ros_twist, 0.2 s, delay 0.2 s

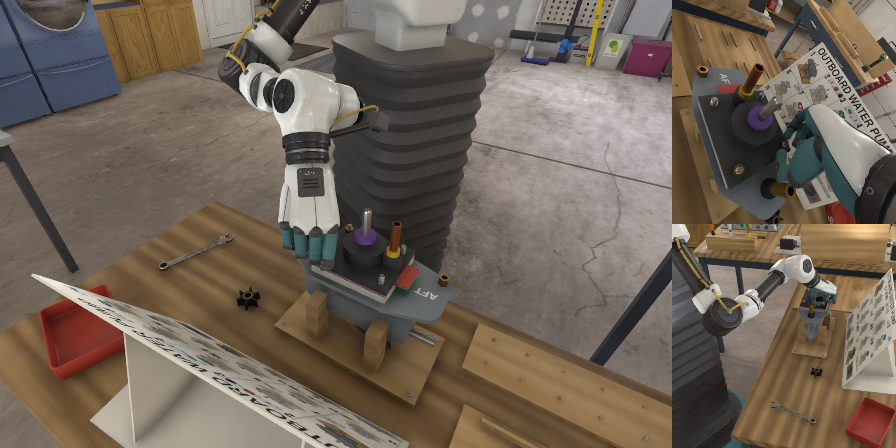R 430 -448 193, 0 0 -100, 94 -34 0, 8, tips 18 30 106, 18 63 108, 7 43 74, -10 40 66, -21 39 59. Base. Camera 797 -609 562, -71 35 -61, 44 90 1

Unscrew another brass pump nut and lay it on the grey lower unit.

twist: {linear: {x: -0.007, y: 0.001, z: -0.001}, angular: {x: 0.02, y: -0.01, z: -1.78}}
gripper: {position: 0.008}
thumb: {thumb_x: 0.000, thumb_y: 0.000, thumb_z: 0.000}
index: {index_x: 0.000, index_y: 0.000, index_z: 0.000}
middle: {middle_x: 0.000, middle_y: 0.000, middle_z: 0.000}
ring: {ring_x: 0.000, ring_y: 0.000, ring_z: 0.000}
little: {little_x: 0.000, little_y: 0.000, little_z: 0.000}
cmd_vel: {linear: {x: 0.000, y: 0.000}, angular: {z: 0.00}}
